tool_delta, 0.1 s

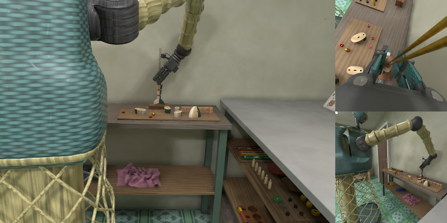R -48 289 1682, -63 78 -4, -5 1 100, 26. Base. Camera 463, 1 28 96, 100 -3 0

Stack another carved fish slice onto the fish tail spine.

R493500492 B500500500
